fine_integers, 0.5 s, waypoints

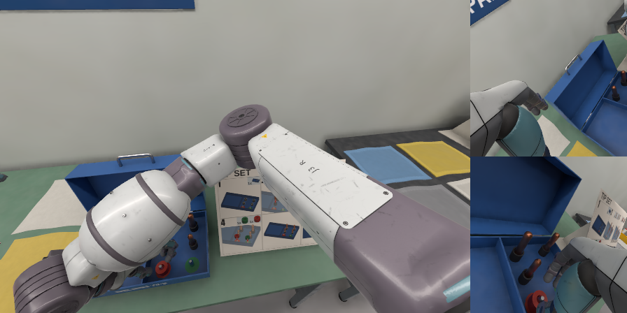R 414 180 74, 3 -5 -100, 63 -78 6, 36, tips 22 30 154, 30 86 154, 6 86 154. L 487 496 357, 1 1 -100, -90 44 -1, 119, tips 22 14 152, 30 -130 154, 6 -130 154. Base. Head -10 42. Camera 198 -15 649, 73 -13 -67, -17 -98 0
41395,18047,7425,29053,10259,115,3551,2177,2980,15354,3026,8559,15414,596,8585,15425,48728,49608,35659,-16504,26548,-28,11900,2153,1366,15190,2991,-12962,15359,582,-13012,15448,0,0,0,-1740,7319

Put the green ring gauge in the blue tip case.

41373,18047,8318,29047,10258,111,3684,2171,2834,15306,3026,8763,15413,597,8789,15423,48712,49609,35693,-16503,26545,-26,11900,2153,1366,15190,2991,-12962,15359,582,-13012,15448,4,-3,-1,-1733,7318
